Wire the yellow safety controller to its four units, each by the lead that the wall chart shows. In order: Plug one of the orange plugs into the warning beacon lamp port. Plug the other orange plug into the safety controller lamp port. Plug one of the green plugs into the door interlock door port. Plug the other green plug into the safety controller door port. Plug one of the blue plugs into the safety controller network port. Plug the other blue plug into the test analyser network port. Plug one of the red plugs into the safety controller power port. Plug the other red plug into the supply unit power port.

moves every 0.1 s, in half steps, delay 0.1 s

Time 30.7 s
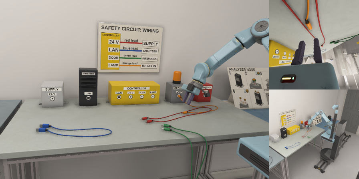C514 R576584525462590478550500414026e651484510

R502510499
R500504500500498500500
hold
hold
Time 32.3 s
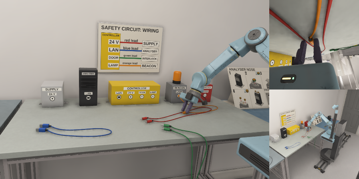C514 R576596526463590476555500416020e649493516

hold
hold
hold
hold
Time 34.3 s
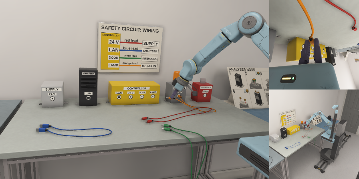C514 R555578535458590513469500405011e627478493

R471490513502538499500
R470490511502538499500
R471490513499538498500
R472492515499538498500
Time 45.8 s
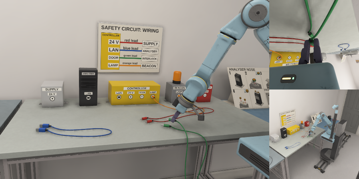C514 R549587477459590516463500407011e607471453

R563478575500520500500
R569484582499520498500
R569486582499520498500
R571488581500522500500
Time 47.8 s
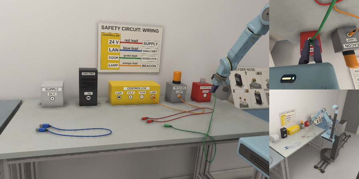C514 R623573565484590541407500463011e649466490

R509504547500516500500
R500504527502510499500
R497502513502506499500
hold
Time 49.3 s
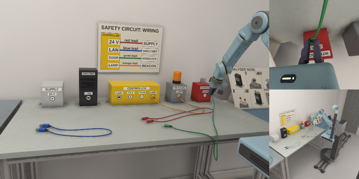C514 R623581574488590542404500473011e644474498

R491524514
R494510514
R497502515
R496500513
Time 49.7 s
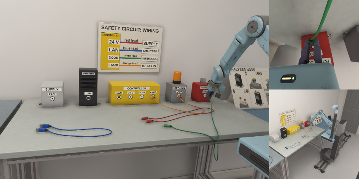C514 R622586577488590542404500473011e642478502

R497500513
R497500511
R498500510
R497500508500500500500
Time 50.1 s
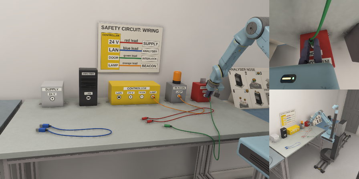C514 R621586579488590542404500473011e642480503

hold
hold
hold
R498500505
R498500510
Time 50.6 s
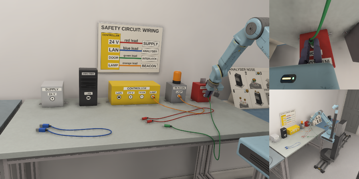C514 R621586580488590542404500473011e641480504

R497500513
R497500515
R496500518
R495500521
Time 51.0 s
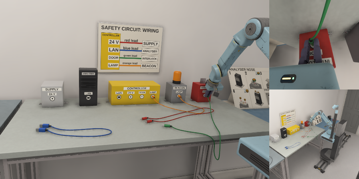C514 R621586580489590541404500474011e641481504

hold
hold
hold
R498500510
R498500505
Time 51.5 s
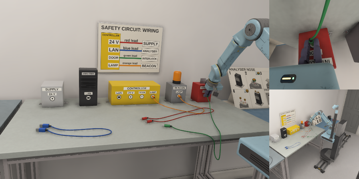C514 R620586581489591541404500474011e641482505

R501500502
R501500497
hold
hold
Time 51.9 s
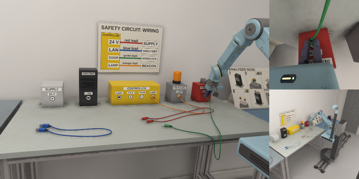C514 R620586581488590542404500473011e641481504

hold
R499500498500500500514
hold
hold
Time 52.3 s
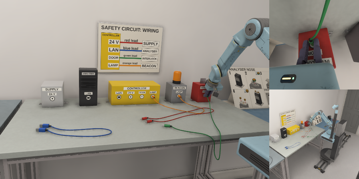C514 R620586581488590542404500473020e641481504

hold
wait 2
R495484491
R492470480500496500500
R484464456500484500500
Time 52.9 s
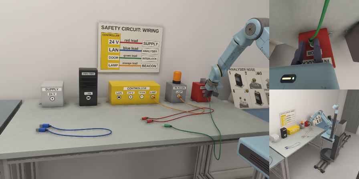C514 R620585580488590542404500473026e641480503

R478468439500474500500
R470470423500468500500
R462474416498466501500
R454482414498466501500
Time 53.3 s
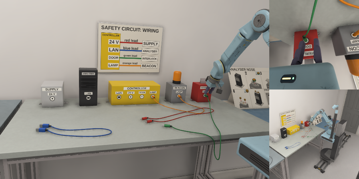C514 R616578570483590541408500460026e646471496

R445490414500468500500
R438498415500472500500
R435502417500474500500
R433506417498476501500
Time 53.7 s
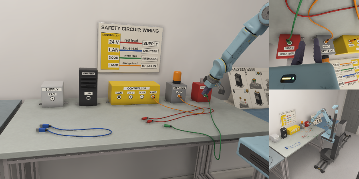C514 R603575549472590534422500437026e647465488

R431506418498476501500
R434504419500476500500
R434504419500476500500
R430506417500476500500
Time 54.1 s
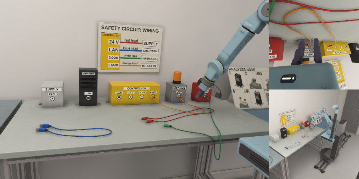C514 R589576531467590528435500424026e640464483

R433506422500478500500
R433506417500476500500
R433506417500476500500
R433506417500476500500
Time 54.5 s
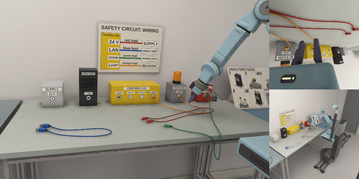C514 R574577513462590522450500414026e632464476

R430504417500476500500
R433504417498476501500
R434506419498476501500
R434506419500476500500
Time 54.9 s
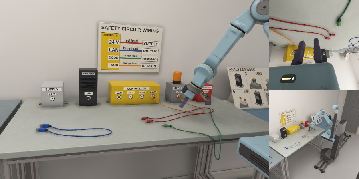C514 R559578495459590515466500406026e623465469

R438508422500478500500
R448518437500478500500
R463528454500478500500
R479530472500484500500
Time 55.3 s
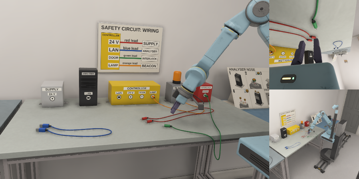C514 R546581479457590507483500401026e615468463

R493522490498492501500
R497512499
hold
hold
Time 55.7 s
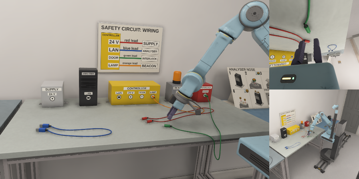C514 R543586476457590503491499400026e611472466

hold
hold
B500501502
B500505510
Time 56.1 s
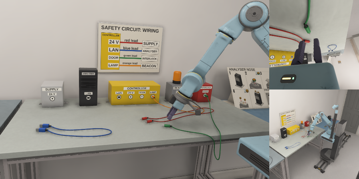C514 R543586475456590503491499400026e611472466

B500510520
B500515531
B500520541
B501525550
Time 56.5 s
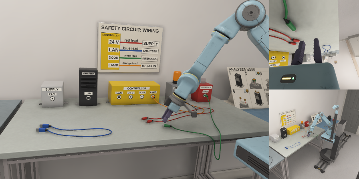C514 R534586465456590500498499400026e605472461

B503530559
B505533565
B506536570
B508539575
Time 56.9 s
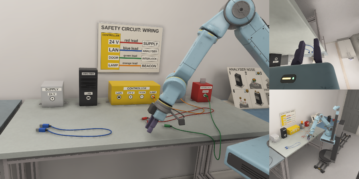C514 R515586436457590492516499401026e586472446

B511540579
B514538578
R503498501501500502500 B516537577
R500500500 B517536576
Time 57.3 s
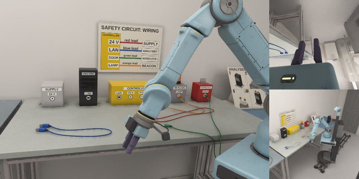C514 R496586396460590482539499408026e564472423

B519533573
B519529569
B518525561
B518522556
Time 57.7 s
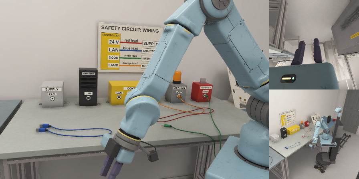C514 R487586361464590474558500418026e547472400

B515517547
B511511538
B504504527
B500500516
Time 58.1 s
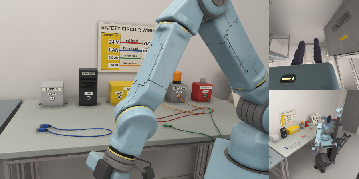C514 R486586341468590470568500427026e539472386

B499499506
hold
hold
hold
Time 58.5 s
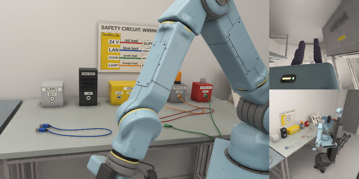C514 R487586339468590469570500428026e539472384

R494494519500502500500
R488488538500504500500
R482480561500506500500
R477476577500510500500
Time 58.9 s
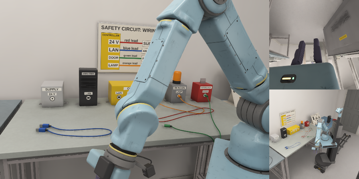C514 R485584344468590470568500427026e539471387

R471472589500514500500
R470470594500514500500
R467468598500516500500
R466468601500518500500
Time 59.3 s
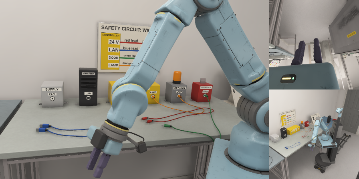C514 R479578364465590473560500420026e540467401

R468468600500518500500
R470470599500516500500
R472472600500516500500
R477472600500516500500
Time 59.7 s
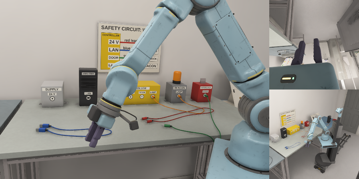C514 R472571386462590478549500413026e544465414

R490476604500518500500
R506482605500518500500
R526490599500516500500
R542498595500516500500
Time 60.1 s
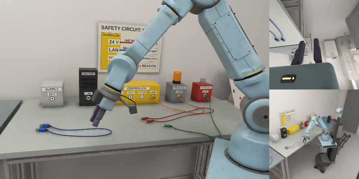C514 R472566408459590483538500407026e549463426

R559506589500516500500
R571512576500514500500
R577514571500512500500
R580518569500512500500
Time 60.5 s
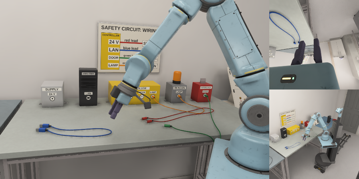C514 R485567427457590488527500404026e559460435

R579518567502510499500
R579518567501510497500
R580518569499512498500
R583520570500512500500
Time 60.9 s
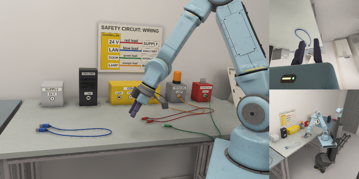C514 R503571442457590492519500402026e570458445

R582518568500510500500
R578518565500510500500
R579518567500512500500
R581518566500512500500
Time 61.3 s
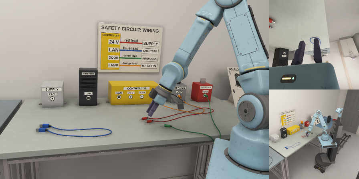C514 R521575457456590496510500401026e583459455

R582518568499512498500
R577520566500510500500
R563528553500510500500
R547536539500510500500
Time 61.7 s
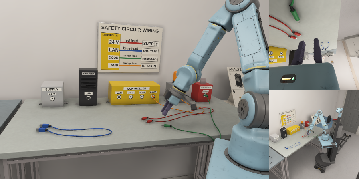C514 R538579471456590499502500400026e599462464

R524534521
R509526509
R503514501
R500504500500502500500
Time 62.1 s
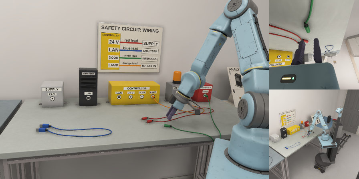C514 R543586476456590501499500400026e601467471

hold
hold
hold
R502516504500506500500
R504532507499512498500
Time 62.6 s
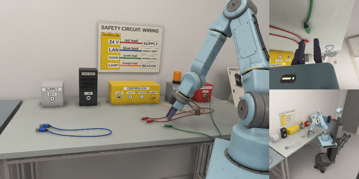C514 R543586476456590501498500400026e601467471

R502538508499512498500
R501536506502508499500
R500530504
R499522503500502500496
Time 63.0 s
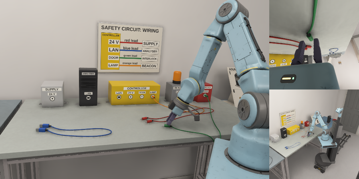C514 R543594477457590504490500400026e595471476

R500510504
R500502504
R501500502
hold
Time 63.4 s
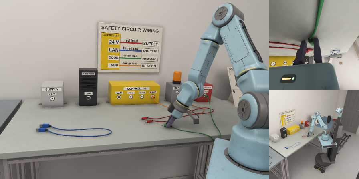C514 R543597478457590505489500401022e593474479

R500500500500500500478
hold
hold
hold
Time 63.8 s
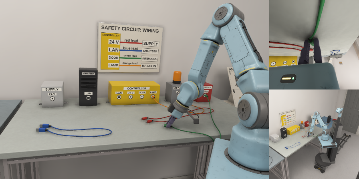C514 R543597478457590505489500401012e594474479

hold
hold
R500482504500502500500
R497464511500504500500
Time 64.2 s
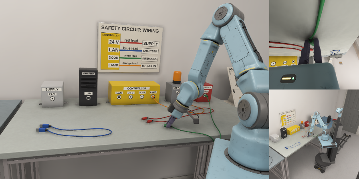C514 R543597478457590505489500401012e593474479

R490450528500514500500
R481448546500524500500
R475454560500530500500
R471466566500534500500
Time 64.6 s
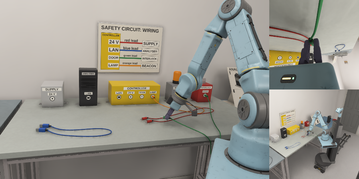C514 R542588483457590508481500402012e596467471

R471476571500536500500
R472480568500536500500
R472482568502536499500
R473482570502536499500
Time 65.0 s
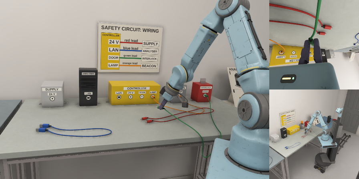C514 R535581499461590519454499411012e590464466

R472484568502536499500
R475484569500536500500
R474486567500536500500
R475484569502538499500
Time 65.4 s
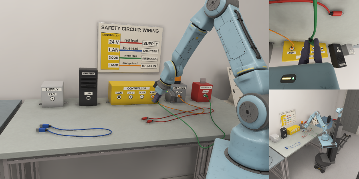C514 R529577514468590529432500427012e577465463

R473486570502538499500
R475486569500536500500
R477490568500536500500
R477492566502534499500e427538493
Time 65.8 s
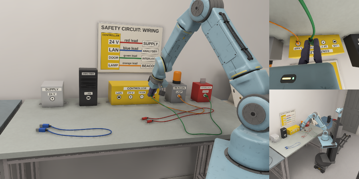C514 R524574529477590537414500448012e563469460

R480498557502530499500e435540495
R484502548502524499500
R492504533500516500500
R495504521500510500500
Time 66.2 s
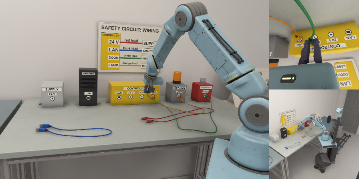C514 R519573541486590542405500469012e549477459

R498502510
hold
hold
hold
